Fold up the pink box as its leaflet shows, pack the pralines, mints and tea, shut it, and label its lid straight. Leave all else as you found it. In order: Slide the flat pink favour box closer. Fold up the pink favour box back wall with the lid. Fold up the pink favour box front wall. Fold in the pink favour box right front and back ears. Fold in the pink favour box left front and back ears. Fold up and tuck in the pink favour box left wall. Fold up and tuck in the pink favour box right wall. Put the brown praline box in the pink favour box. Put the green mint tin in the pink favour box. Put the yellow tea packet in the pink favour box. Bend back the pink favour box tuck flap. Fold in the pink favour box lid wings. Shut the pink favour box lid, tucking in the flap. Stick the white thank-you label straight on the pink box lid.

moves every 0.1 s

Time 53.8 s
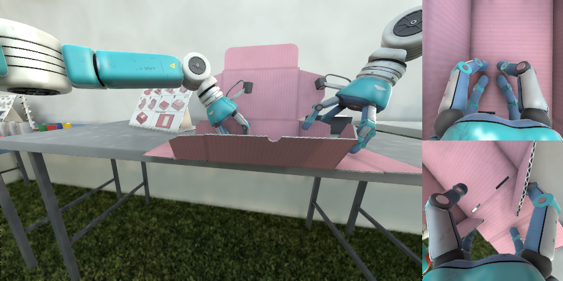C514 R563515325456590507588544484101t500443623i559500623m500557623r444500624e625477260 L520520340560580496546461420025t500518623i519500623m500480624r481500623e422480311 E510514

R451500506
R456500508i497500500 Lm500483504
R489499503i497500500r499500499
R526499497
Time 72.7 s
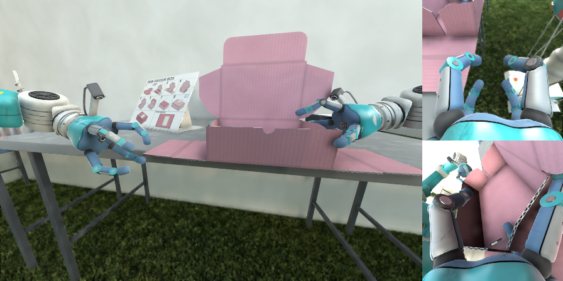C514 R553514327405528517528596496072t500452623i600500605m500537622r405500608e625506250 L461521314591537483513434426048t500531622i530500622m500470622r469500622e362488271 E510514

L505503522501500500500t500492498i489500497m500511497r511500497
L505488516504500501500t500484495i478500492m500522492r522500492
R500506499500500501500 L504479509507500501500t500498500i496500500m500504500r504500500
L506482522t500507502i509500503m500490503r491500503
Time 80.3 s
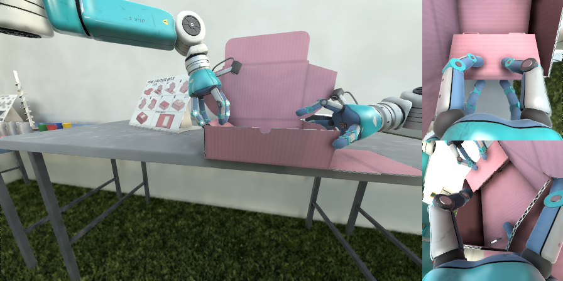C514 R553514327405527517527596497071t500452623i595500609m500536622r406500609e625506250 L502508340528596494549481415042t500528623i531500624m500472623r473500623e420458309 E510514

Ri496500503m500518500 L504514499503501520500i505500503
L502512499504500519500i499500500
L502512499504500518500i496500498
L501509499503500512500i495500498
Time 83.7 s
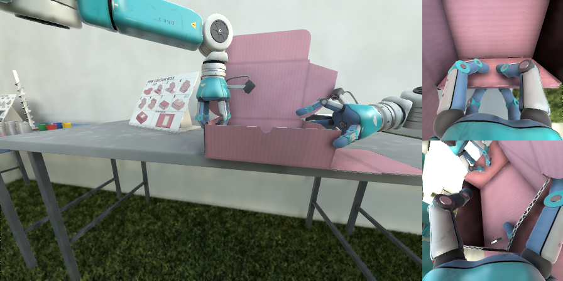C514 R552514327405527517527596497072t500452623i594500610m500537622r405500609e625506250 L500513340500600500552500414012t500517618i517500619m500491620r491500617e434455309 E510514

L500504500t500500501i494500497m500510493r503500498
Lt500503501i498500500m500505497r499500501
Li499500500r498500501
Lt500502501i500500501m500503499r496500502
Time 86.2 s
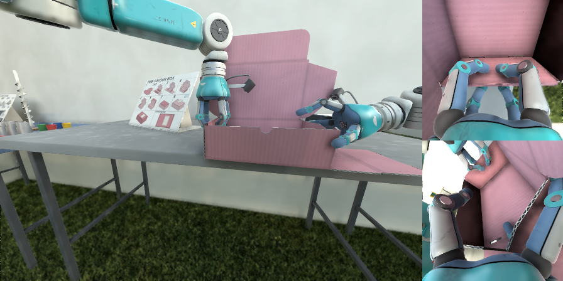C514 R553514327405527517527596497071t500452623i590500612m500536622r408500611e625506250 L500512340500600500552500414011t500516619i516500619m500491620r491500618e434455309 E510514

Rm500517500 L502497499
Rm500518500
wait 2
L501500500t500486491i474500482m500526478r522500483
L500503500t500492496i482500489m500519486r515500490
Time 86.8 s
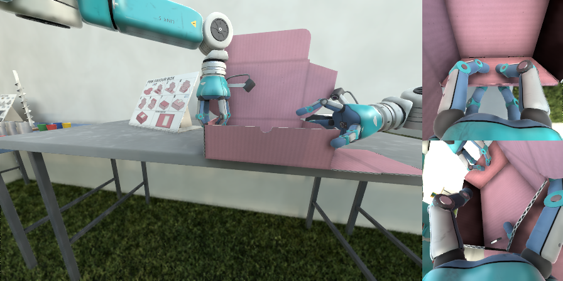C514 R553514327405527517527596497072t500452623i589500612m500537623r408500611e625506250 L500512340500600500552500414011t500516619i516500619m500491620r491500618e434454309 E510514

L500504500t500496499i487500494m500514491r510500495e500500500
L500506500t500499500i491500496m500510494r506500497
Lt500500499i494500498m500507496r503500499
Lt500501500i496500499m500505497r501500500
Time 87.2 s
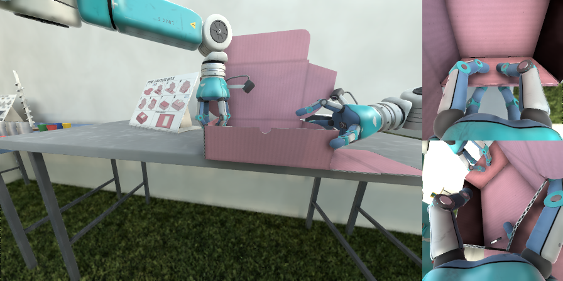C514 R553514327405527517527596497072t500452623i589500612m500537623r409500611e625506250 L500512341501600501552500414013t500517620i516500620m500491620r491500618e434454309 E510514

Lt500501500i498500499m500503498r499500500
Lt500502501i499500500m500502499r498500501
Li500501500m500501500r498500501
hold
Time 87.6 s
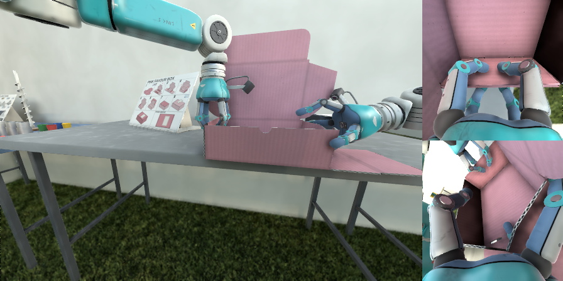C514 R553514327405527517527596497072t500452623i589500612m500537623r409500611e625506250 L500513341501600501552500414015t500519620i517500620m500491619r489500619e434454309 E510514

L501501500t500499500m500501500r501500500
Ri498500501m500507499 L502498500t500500499i500500499m500499500r500500499
Ri497500502m500510499r503500502 L503497500t500501500i501500500
Ri496500502m500513499r504500502 L502495500
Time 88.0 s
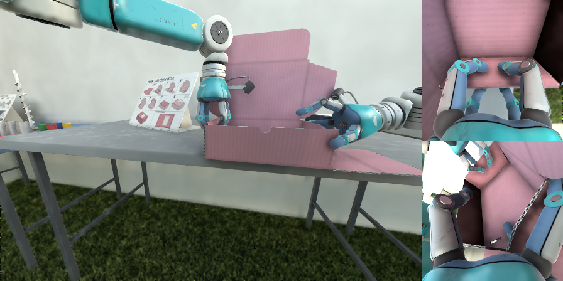C514 R553514327405527517527596497071t500452623i589500612m500536622r409500611e625506250 L500513341500600500552500414018t500520620i519500620m500489620r488500619e435454309 E510514

Rm500515499 L501490500
Ri495500502m500517500r504500502 L501486500m500501499
Rm500518500 L501489500t500499499
Li498500499
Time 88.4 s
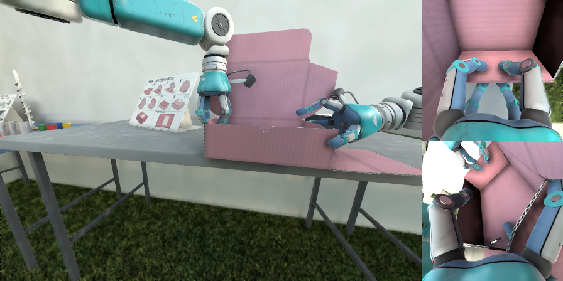C514 R553514327405526518526596497072t500452623i586500613m500537622r412500612e625506250 L501509341501600500552500414021t500521620i520500621m500487621r487500619e435453309 E510514

Lm500503498
Li497500498
L500499499t500502502i498500500m500502500r499500502
L500502499t500493498i486500494m500513493r510500495
L500506500t500485493i476500487m500523485r521500487
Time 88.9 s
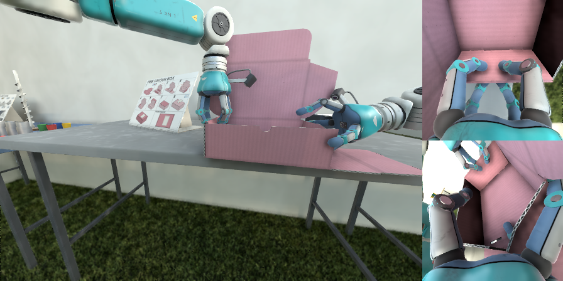C514 R553514327405526517526596497072t500452623i586500613m500537623r412500613e625506250 L501509341501600500552500414020t500521621i520500621m500487621r487500620e435453309 E510514

L500508500t500483491i473500484m500526481r524500483
L501506499t500485492i476500484m500526480r524500483
Lt500484490i472500479m500529476r526500479
L502504499t500482487i469500475m500531472r529500475
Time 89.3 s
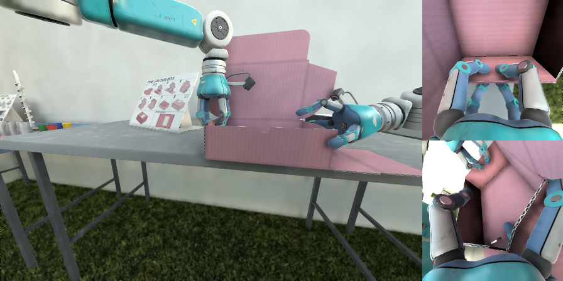C514 R553514327405527517526596497072t500452623i586500613m500537623r412500613e625506250 L500510341501600501552500414011t500515619i515500619m500490619r490500618e435454309 E510514

hold
L502503499t500482488i469500476
hold
hold
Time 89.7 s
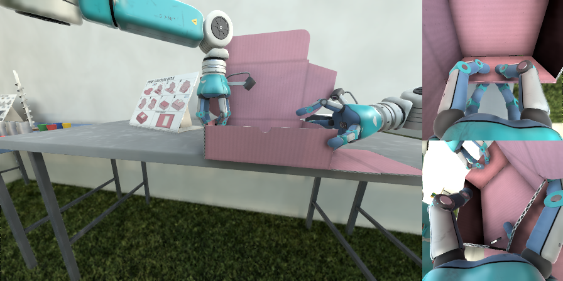C514 R553514327405527517526596497072t500452623i586500613m500537623r412500613e625506250 L500510341500600501552501414011t500515618i515500619m500490619r490500618e435453309 E510514

R501504499501500504500i498500501m500503500r502500501 L501504499t500487492i474500482m500526479r524500482
R502504498501500507500r503500502 L500506500t500493496i482500489m500519487r517500489
R502504499r504500502 L500509500t500497499i487500494m500514492r511500494
Rm500503500 L500511500t500499500i491500496m500510494r507500496
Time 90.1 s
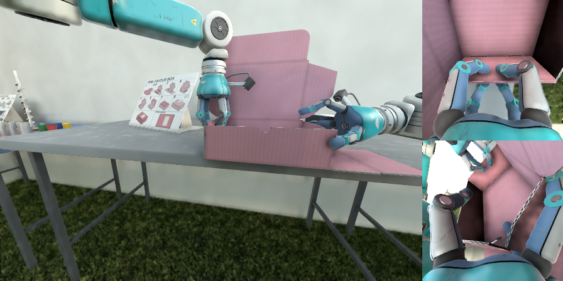C514 R553513327404522518522598498071t500452623i585500614m500536623r413500613e625508249 L500511341501600501552501414012t500516619i515500619m500490619r490500618e435454309 E510514

Rm500502499r504500501 Lt500501501i494500498m500507497r505500498
Lt500502501i496500499m500505498r503500499
L500510500t500502501i497500500m500504499r501500500
R499504499500500502500 Lt500502501i498500500m500502500r500500501
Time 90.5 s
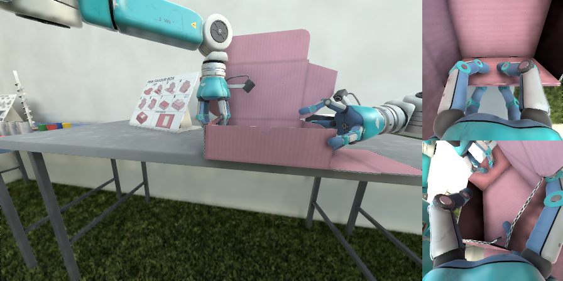C514 R553513327404522517522598498069t500452623i585500614m500534622r416500614e625508249 L500512341501600501552500414015t500518620i516500620m500490619r490500618e435454309 E510514

Li499500500m500501500r499500501
Lr498500501
Li499500500m500501500r499500500
L501501499i499500500m500501500r501500500
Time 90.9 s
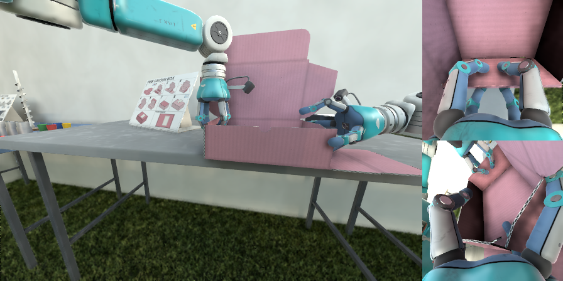C514 R553513327404522517522598499069t500452623i585500614m500534622r416500614e625508249 L500513341501600501552500414016t500519621i516500620m500490619r488500619e435455309 E510514

L502499499i501500500m500499500r500500499
L502497499t500502500i502500500m500498500r499500500
L502495500
L501490500
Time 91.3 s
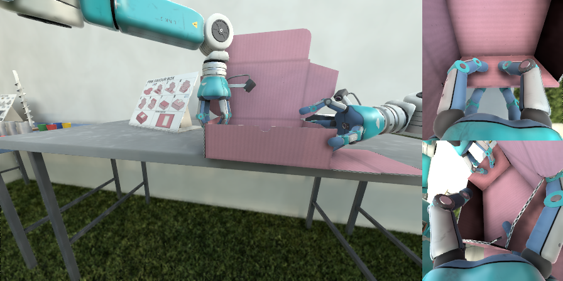C514 R553513327404522518522598499069t500452623i585500614m500534622r416500614e625508249 L501511341501600500552500414020t500521621i519500620m500487620r487500619e435454309 E510514

L500487500
L500490500
Rm500504501r502500501
Li498500499m500502499r501500499
Li497500499
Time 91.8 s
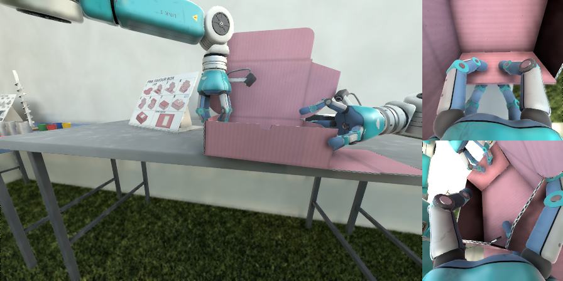C514 R553513327404521518521598499069t500452623i585500614m500534623r416500614e625509248 L501508341501600500552500414022t500522621i520500621m500486620r486500620e435453309 E510514

Ri500500501r499500500
Li497500498m500503498
Rm500503500r499500500 Li496500498
Rm500502500r499500500 Lr502500498
Rr499500500 Lt500499499m500503498
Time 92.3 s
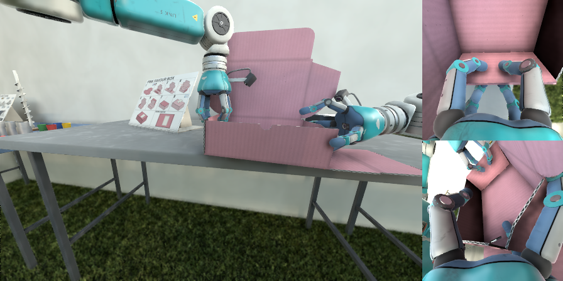C514 R553514327404521518521598499069t500452623i588500613m500534623r413500613e625509248 L501508341501600500552500414022t500522621i520500620m500487620r486500619e435453309 E510514

Rm500502499 Li496500498
Li495500498m500503498r502500499
Lm500504498
hold
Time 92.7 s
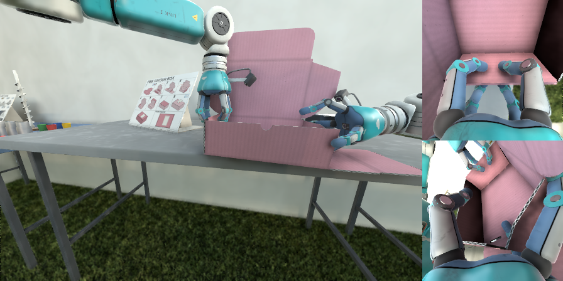C514 R553514327404521518521598499067t500452623i588500613m500532622r411500612e625509248 L501508341501600500552500414021t500521620i520500620m500487619r487500619e435453309 E510514

Lm500504499r503500500
hold
Li495500498
hold
L500499499t500502502i498500500m500502500r500500501
L500501499t500493498i487500495m500512494r511500495
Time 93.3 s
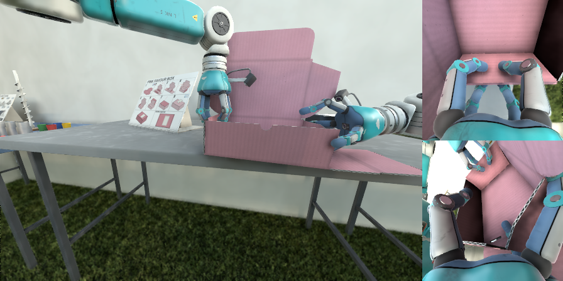C514 R553514327404521518521598499067t500452623i588500613m500532622r411500612e625509248 L501508341501600500552500414021t500522620i519500620m500487620r487500620e435453309 E510514

L500502499500499500500t500484493i477500487m500522485r521500486
L500502499t500483491i474500485m500525483r524500484
L501501499500499500500t500485491i475500483m500525481r523500482
Lt500484490i472500479m500528477r527500478
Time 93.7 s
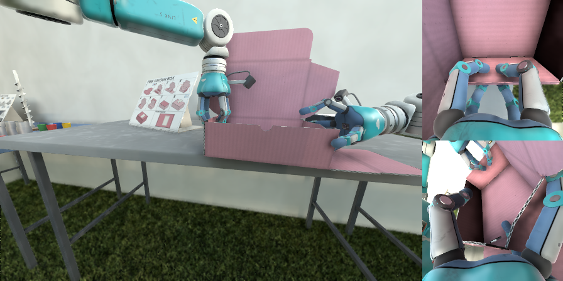C514 R553514327404521518521598499067t500452623i588500613m500532622r411500612e625509248 L500510341500600500553500415012t500516619i516500619m500490619r490500619e435453309 E510514

Lt500481487i469500475m500530473r529500474
hold
hold
L502501499500500501500t500487491i474500482m500525480r524500481
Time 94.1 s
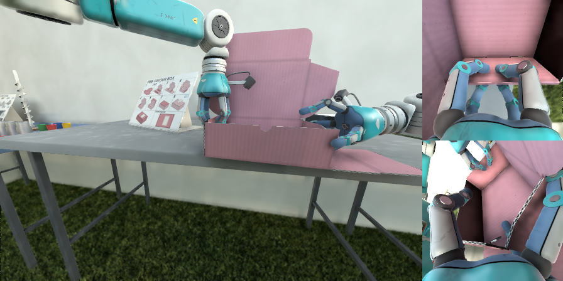C514 R553514327404521518521598499067t500452623i588500613m500532622r411500612e625508248 L500510341500600501553500415011t500515619i515500619m500490619r490500619e435453309 E510514

L502502499501500503500t500490494i479500487m500520485r519500486
L503503499501499505500t500493497i483500491m500517489r516500490
L503504498501499506500t500495498i486500493m500514491r513500492
L503505498501500507500t500497498i488500494m500512492r511500493
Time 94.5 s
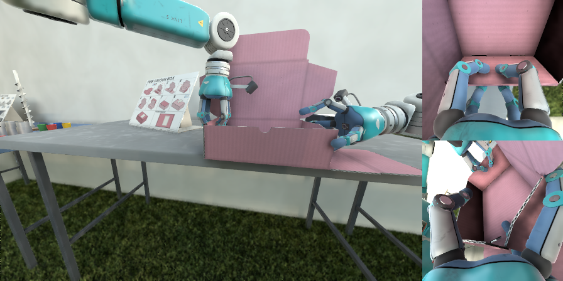C514 R553514327404522518522598499067t500452623i587500613m500532622r411500612e625508249 L500511341493600502553506415011t500515619i515500619m500490619r490500619e439453308 E510514

L503507498501500507500t500498499i490500495m500511494r510500494
L503509498501500506500t500499499i491500496m500510494r509500495
L503510498500500505500i492500497m500509495r508500495
Lt500500501r508500496
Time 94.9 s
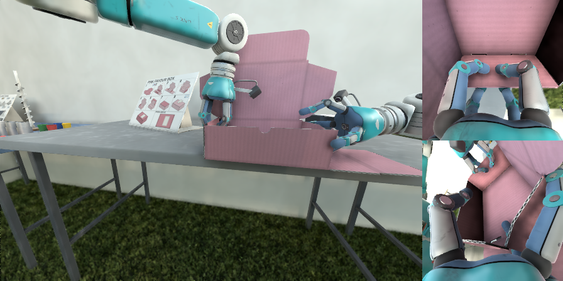C514 R553514327404521518522598499067t500452623i587500613m500532622r411500612e625509249 L500512342485599505552512416012t500515618i516500619m500489619r489500619e443453308 E510514

Li493500498m500509496
Rm500504501r501500500 Lt500501501m500508496r507500497
hold
L502509499500500501500t500501500i494500498m500507497r506500498
Rm500504501r501500501 L501509499t500502501i496500499m500505498r504500499
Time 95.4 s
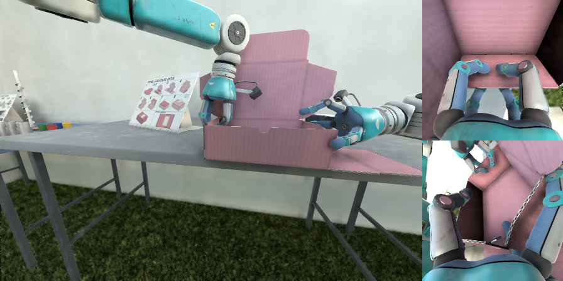C514 R553514327404521517522598499068t500452623i587500613m500533623r412500613e625509249 L500512342484599505552513416013t500516619i516500619m500489619r489500619e444453308 E510514

L500510499t500503501i498500500m500503499r502500499
Ri499500501m500503500 L499511499t500503501i499500500r502500499
L498508500i499500500m500502500r501500500
L498506500t500502501i499500500
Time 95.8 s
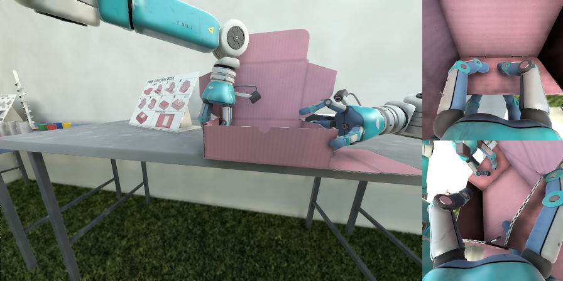C514 R553514327404521517522598499068t500452623i588500613m500533623r411500613e625508249 L500514341484599505552512415017t500519620i517500620m500489620r489500619e443454308 E510514

L499506500m500501500
Li499500500r500500501
Lt500501500
Lt500501500
Lr500500499
Li499500500m500501500r500500499
Lm500501500
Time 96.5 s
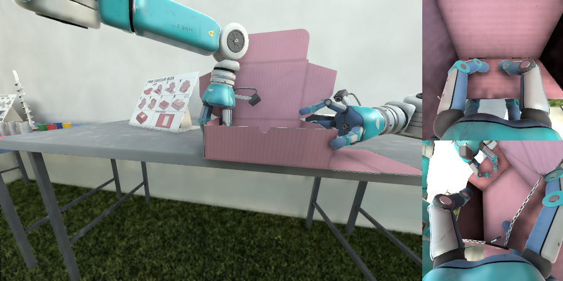C514 R553514327404521517521598499068t500452623i588500613m500533623r411500613e625509249 L500516341484599505552513415019t500521621i518500620m500489620r488500620e443455308 E510514

R500499500500500500500 L500499500m500501500
Lm500501500
Rm500502500r501500500
R500499499m500502499 Lt500498500i497500500m500502499r502500500
hold
Rr501500501
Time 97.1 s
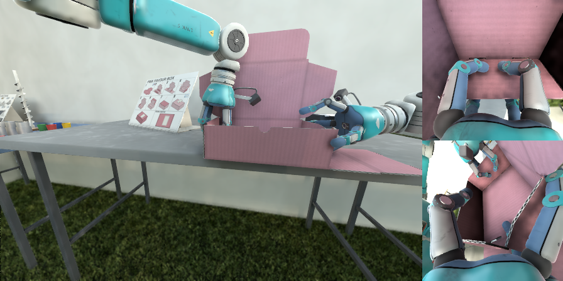C514 R553513327404522517522598499069t500452623i588500613m500534622r411500612e625508249 L500516341483599504552513415017t500519621i517500621m500489620r488500620e444455308 E510514

hold
Rm500504501 Lt500502501i500500501m500500501r499500501
L499500499
L499501498
Lt500498500i497500499m500503499r503500499
L499500499t500497499i495500498m500504498
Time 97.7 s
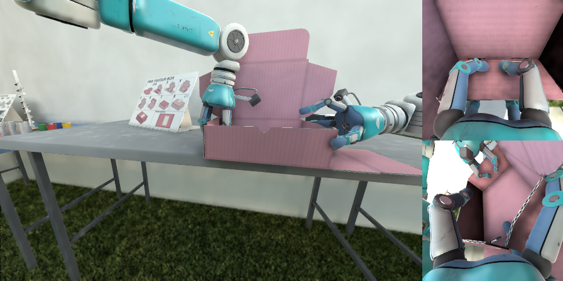C514 R553513327404522517522598499070t500452623i588500613m500535623r411500612e625508249 L500516341483599504552513416019t500521622i518500622m500489621r488500621e443455308 E510514

L499499499t500496499i494500498m500505498r505500498
Lt500498500i496500499m500503499r503500499
Lt500499500r501500500
R500499499
Li495500498m500504498r503500499
Li496500498m500503499r502500499
L500499499499500500500i495500498r503500498
Li497500499m500502500r501500500
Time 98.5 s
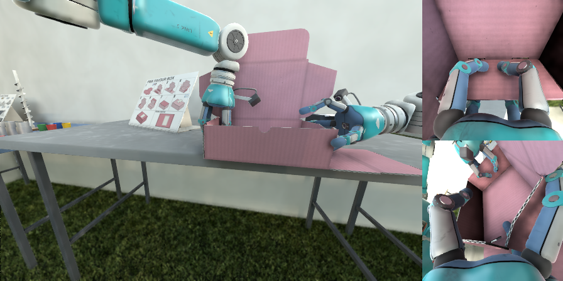C514 R553513327404521517522598499070t500452623i588500613m500535623r411500612e625508248 L500516341484599504552512415016t500519622i518500622m500490621r489500621e443455308 E510514

Lm500502499
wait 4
L499499499
Lr502500499
hold
hold
Lt500500499i498500500m500501500r501500500
Lt500499500i499500500m500501500r500500501
Lt500501500i501500500m500499500r498500500
Lt500503501i503500500m500497500r497500500
Lt500504500i504500500m500495500r496500500
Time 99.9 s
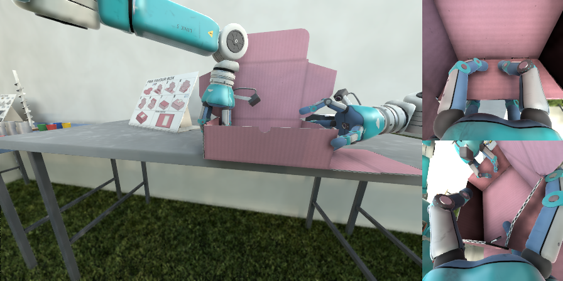C514 R553513327404522517522598499070t500452623i588500613m500535623r411500612e625508248 L500516341484599503552512415020t500521622i520500622m500488621r488500621e443455308 E510514

Lt500507500i507500500m500489500r489500500
Lt500508500i509500500m500488501r488500501
L500498499t500505501i509500501m500489501r489500501
Li507500501
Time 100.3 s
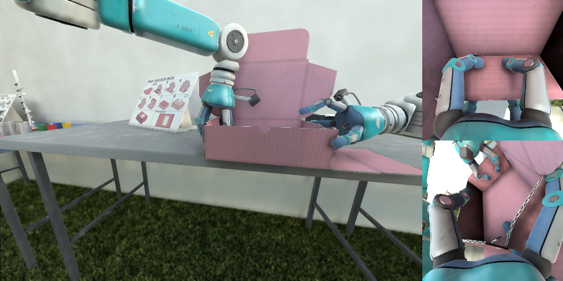C514 R553513327404522517522598499070t500452623i588500613m500535623r411500612e625508248 L500516341484599503552512415039t500529623i529500622m500476622r476500622e443455308 E510514

Lt500501501m500498501r499500501
Lt500496499i494500499m500507499r507500499
Lt500491497i484500495m500515495r515500495
L500498499500500499500t500487495i479500493m500519492r519500492
